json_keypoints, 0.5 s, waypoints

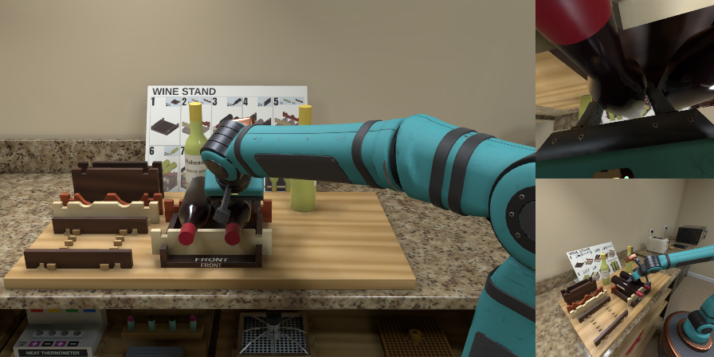R 591 207 982, 64 -12 -76, 19 98 0, 68. Camera -464 342 1450, 92 -17 -36, -19 -98 0
{"arm": {"points": [514.0, 222.3, 1073.7, 582.3, 163.9, 982.6, 598.8, 250.8, 982.3]}}

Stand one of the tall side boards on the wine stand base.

{"arm": {"points": [488.4, 238.2, 1128.2, 555.7, 179.2, 1036.8, 565.4, 266.9, 1030.2]}}
